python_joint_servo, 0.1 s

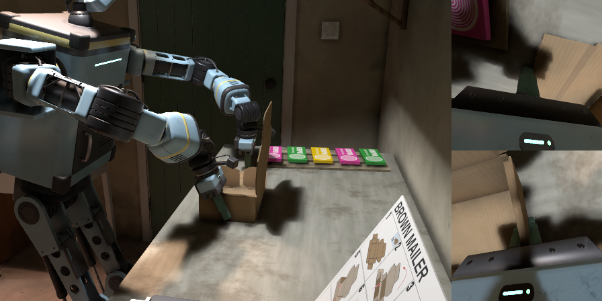R joints 98 30 -114 102 51 -62 87, 506 -135 22, 42 -1 -91, 2 -100 2, 9. L joints 92 41 -101 88 77 -74 53, 498 271 13, 1 10 -100, 4 -99 -10, 0. Torso joints 490. Base. Camera 740 -1237 556, -20 93 -30, 98 21 0
right.servo_j([1.714, 0.519, -1.998, 1.780, 0.887, -1.076, 1.520])
right.gripper.move(0.009)
left.servo_j([1.602, 0.719, -1.771, 1.539, 1.338, -1.300, 0.921])
left.gripper.move(0.000)
torso.move(0.490)
base.move(0.000, 0.000, 0.000)

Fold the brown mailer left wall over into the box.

right.servo_j([1.704, 0.510, -2.013, 1.775, 0.837, -1.089, 1.544])
right.gripper.move(0.007)
left.servo_j([1.604, 0.717, -1.758, 1.544, 1.350, -1.295, 0.924])
torso.move(0.489)
